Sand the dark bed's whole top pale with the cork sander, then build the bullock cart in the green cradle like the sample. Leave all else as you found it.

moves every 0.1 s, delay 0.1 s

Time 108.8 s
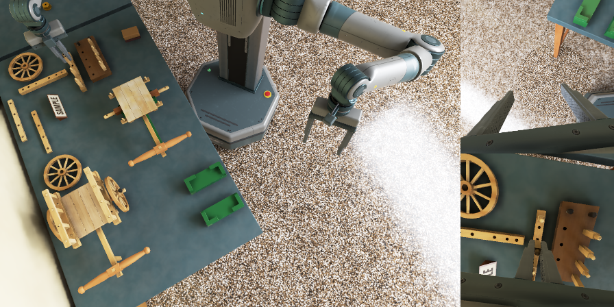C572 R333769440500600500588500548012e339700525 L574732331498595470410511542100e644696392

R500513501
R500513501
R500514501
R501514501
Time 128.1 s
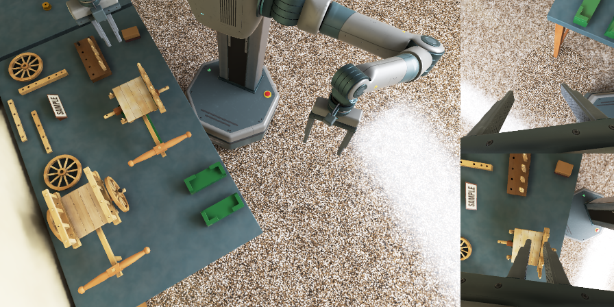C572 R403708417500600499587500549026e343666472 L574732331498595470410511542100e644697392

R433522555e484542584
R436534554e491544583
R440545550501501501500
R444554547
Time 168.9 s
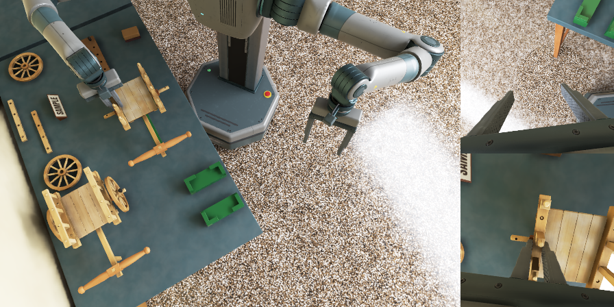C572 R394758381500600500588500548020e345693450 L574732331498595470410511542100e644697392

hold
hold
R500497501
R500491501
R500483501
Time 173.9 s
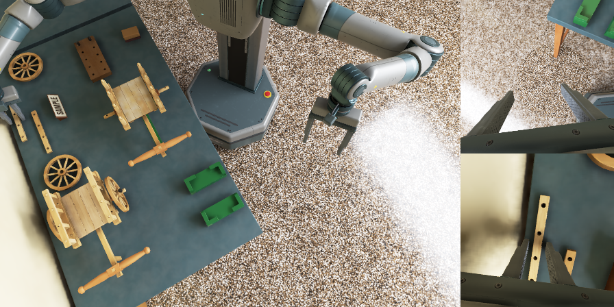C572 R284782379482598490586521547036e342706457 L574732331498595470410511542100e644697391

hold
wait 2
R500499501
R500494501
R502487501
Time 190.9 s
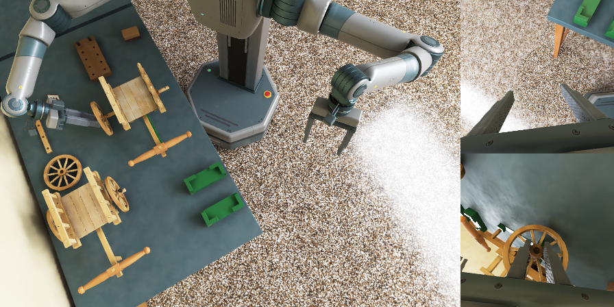C572 R376768370576564507457542580028e347711446 L574732331498595470410511542100e644697392

R521499512
R520499512
R518499511
R512499508
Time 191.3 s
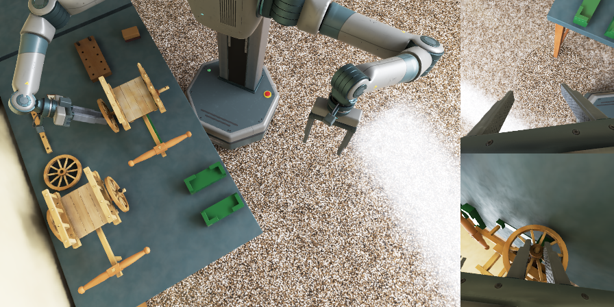C572 R382768373576564507457543580028e345711451 L574732331498595470410511542100e644697392

hold
hold
hold
hold
R501500501500500500518
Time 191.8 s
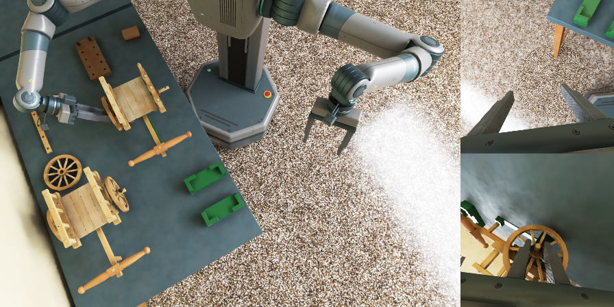C572 R385768375577564507457543579028e344712453 L574732331498595470410511542100e644697392

hold
hold
hold
R499500501
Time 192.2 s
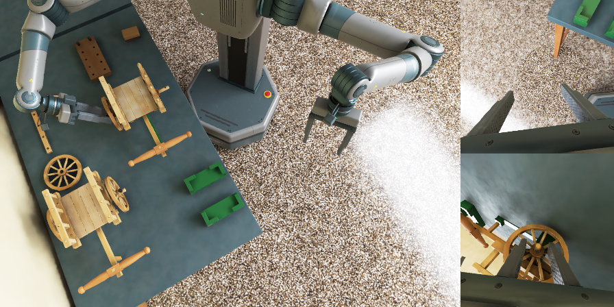C572 R385767375577564507457543579046e344712453 L574732331498595470410511542100e644697392

R495497500
R489494498
R481490495500500501500
R474487492499500502500
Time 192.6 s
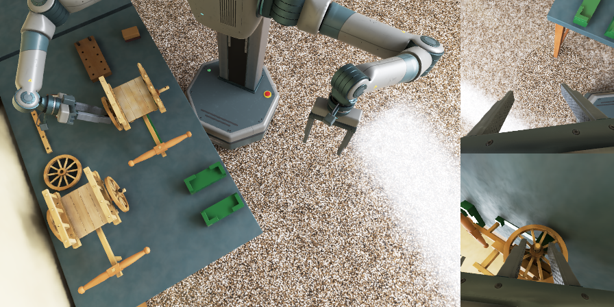C572 R384767375577564507457543580046e344711453 L574732331498595470410511542100e644697392

R468489485497502508500
R465492477494504516500e502477491
R463498468491507526500 Le500499500
R463502461488509534500
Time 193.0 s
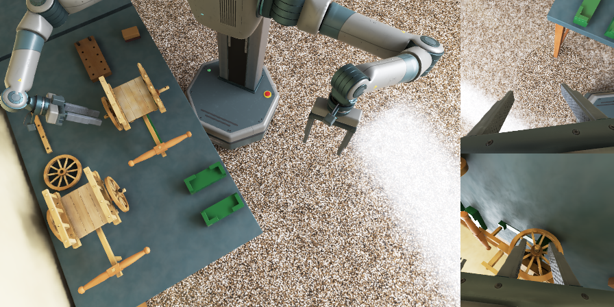C572 R376764371573568505456542579046e345708450 L574732331498595470410511542100e644697392

R464506456486510540500
R464509454485511543500
R465509452485511544500
R466507451486511544500
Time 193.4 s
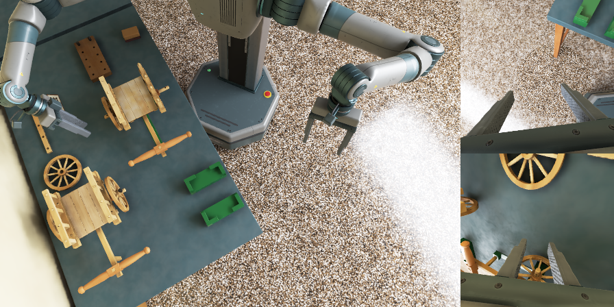C572 R365766358542590490449533579046e345698449 L574732331498595470410511542100e644697392

R468506450486511544500
R468505451487511544500
R469504452487510544500
R469502453488510544500
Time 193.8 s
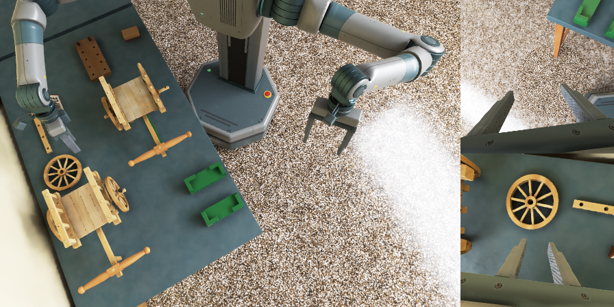C572 R354768344496597475446519582046e348690444 L574732331498595470410511542100e644697392

R471500456489509541500
R474498461490509537500
R479498470492507529500
R485498479495505521500
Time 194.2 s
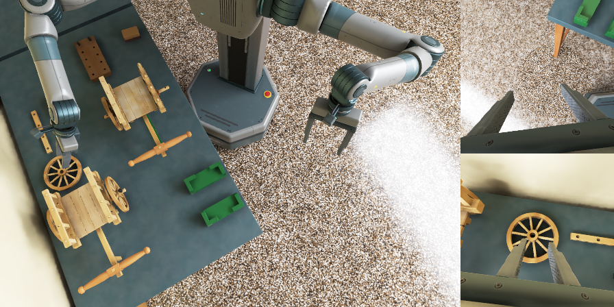C572 R345769330454583467449505586046e357688431 L574732331498595470410511542100e644697392

R491499488497503513500
hold
hold
R499500500
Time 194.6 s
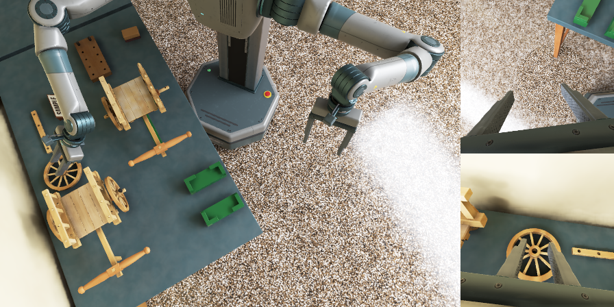C572 R341768324438571467452500588046e362690424 L574732331498595470410511542100e644697392

hold
hold
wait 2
R499504500
R499509499
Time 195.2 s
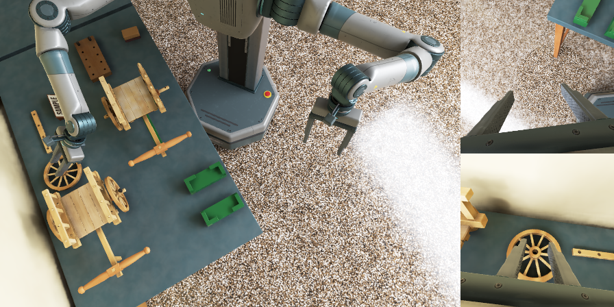C572 R341769324438571466452500588046e363690423 L574732331498595470410511542100e644697392

R497518498
R495525497
R494525498
R495520498
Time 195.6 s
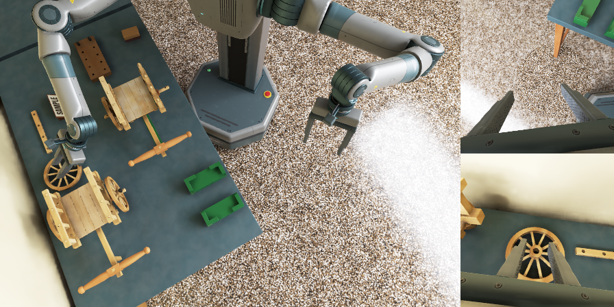C572 R340773323438571467452500588046e363693422 L574732331498595470410511542100e644697392

R497513499
hold
hold
hold
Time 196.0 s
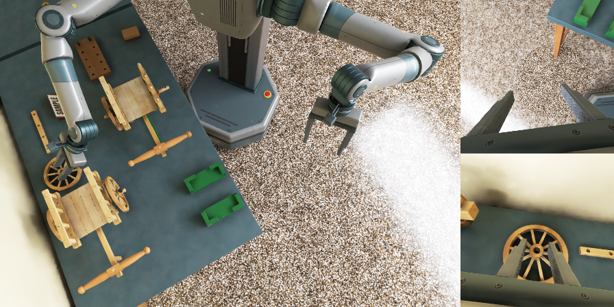C572 R339778322438571466452500588046e364697421 L574732331498595470410511542100e644697392

hold
hold
R500500501500500500460
R500500501500500500460
R500500501500500500469
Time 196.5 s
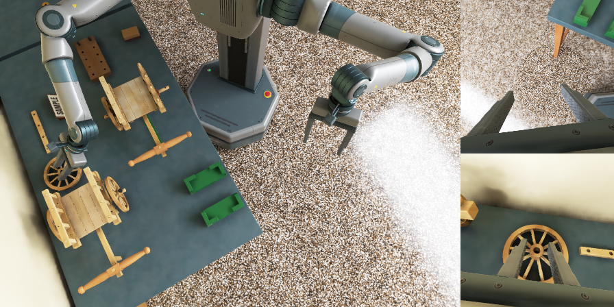C572 R339778322438571466452500588031e364697421 L574732331498595470410511542100e644697392

hold
R500496501
R500490501
R501483502
R503477504499501500500
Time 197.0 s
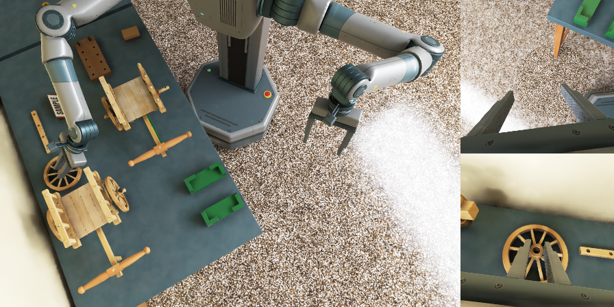C572 R339777322438571467452500588028e364696421 L574732331498595470410511542100e644697392

R508470508500502499500
R515463512500504498500
R524454519501510494500
R533445527500517490500
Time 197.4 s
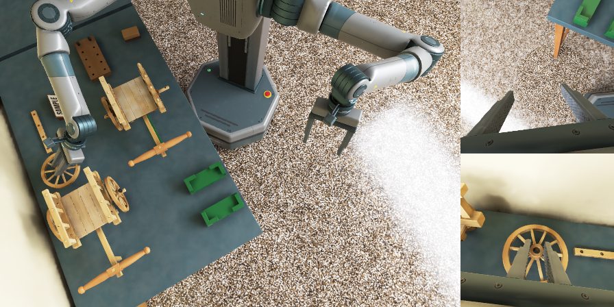C572 R341770324438571467454500589028e363691423 L574732331498595470410511542100e644697392

R541440534500525486500
R547439539499531482500
R552442542498536479500
R556445544496539478500
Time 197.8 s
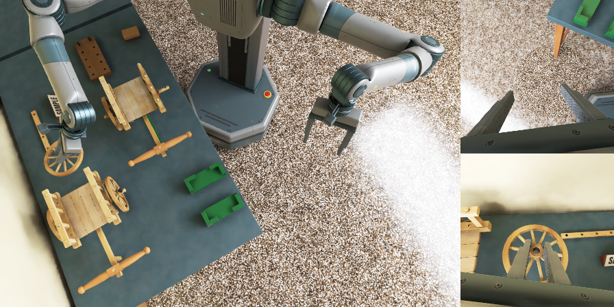C572 R352753332441578479473505596028e364681424 L574732331498595470410511542100e644697392

R559448544493540478500
R561451545491541478500e500471512
R562454545488541479500e495474517
R563457546486541481500e492476521
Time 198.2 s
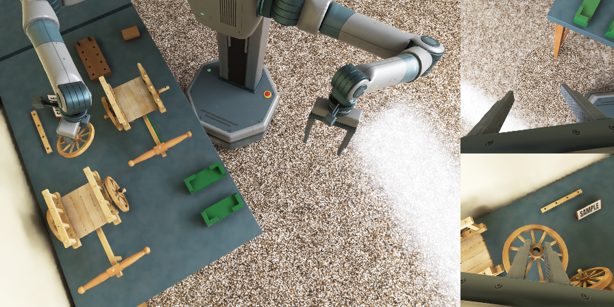C572 R369737345455589495515514598028e365672426 L574732331498596470410511542100e644697392

R565461546484541483500e490479523
R566465547482541485500e490479524
R566469547481542487500e492478524
R567474548479542488500e495477522
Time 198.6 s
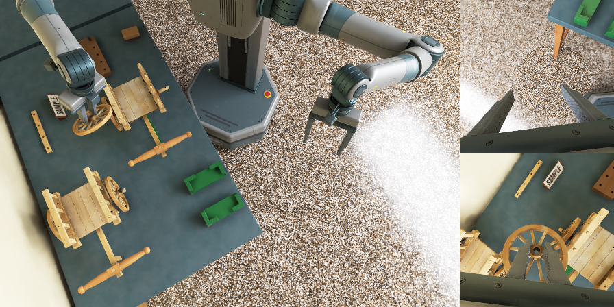C572 R388724358470595495557522579028e362664433 L574732331498596470410511542100e644697392

R567479549478541491500e501474517
R567485549477541493500e508472510
R566492549477541496500e521458505
R564500549477540499500e538442501
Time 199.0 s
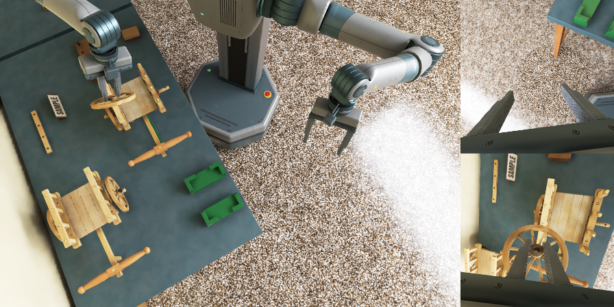C572 R408717372475595484586530542028e361657439 L574732331498595470410511542100e644697392

R560509549478539501500e553439491
R556518549479538504500e566445477
R550527547480538506500e579456463
R545537545481538509500
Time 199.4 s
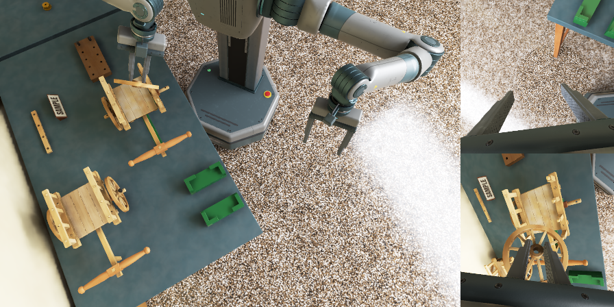C572 R427718386465590473594535497028e374640437 L574732331498595470410511542100e644697391

R539546543482539511500
R533554540483539513500
R527561537484538515500
R521569533486535515500e616539439
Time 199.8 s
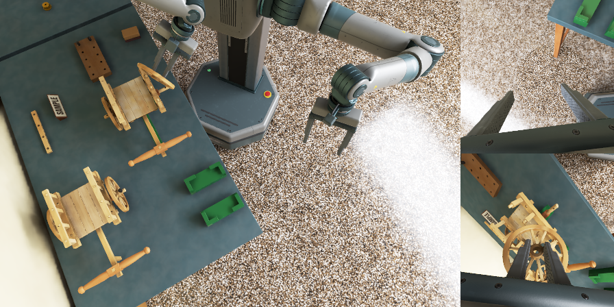C572 R440730399445580475579540454028e405632420 L574732331498595470410511542100e644697391

R516574529489531514500e603554446
R511573524491524511500e573568452
R508568519494517507500e543575459
R505554513496510504500e518568468
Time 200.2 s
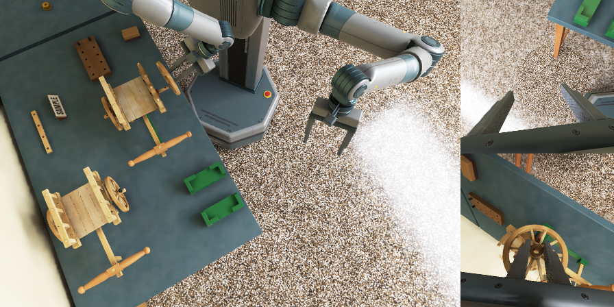C572 R446752408427567488551543426028e438646402 L574732331498595470410511542100e644697391

R502539509e505553478
R501523506e502531488
hold
hold
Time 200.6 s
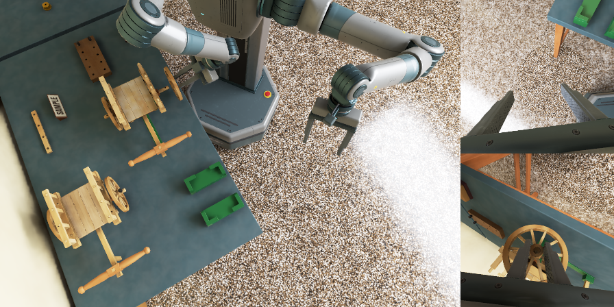C572 R447766411423564492543542420028e442664394 L574732331498595470410511542100e644697391

R500501501
hold
hold
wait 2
R499500501
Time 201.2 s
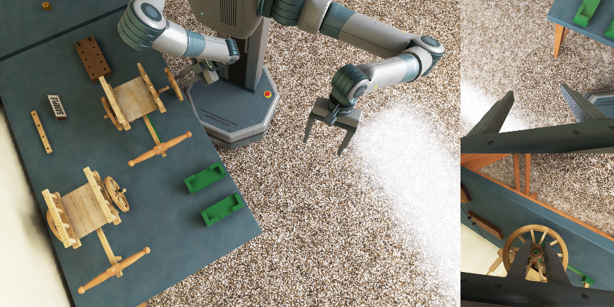C572 R447767411424564492543542420028e443665393 L574732331498595470410511542100e644697392

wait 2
R495501499
R491502498
R488502496
R488502495
R486501494
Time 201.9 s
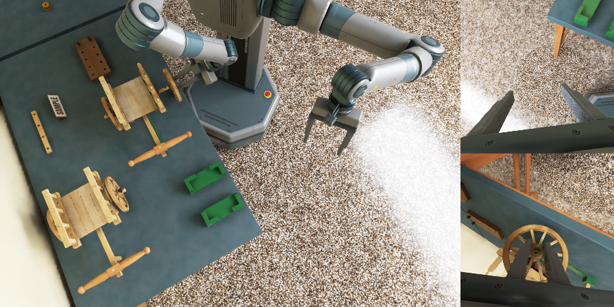C572 R445768410424564492543542420028e441665393 L574732331498595470410511542100e644697391

R484500492
R480500491
R479500490
R480500490
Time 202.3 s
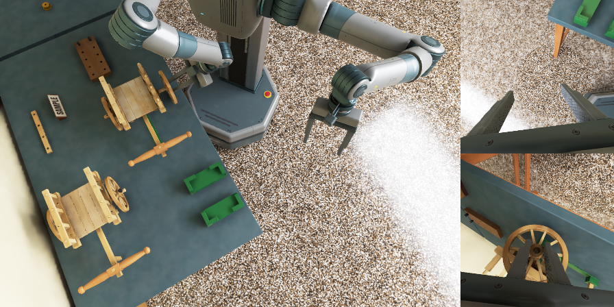C572 R441768408424564493543542420028e436664394 L574732331498595470410511542100e644697391

R482500491
hold
R493500498
R497500500
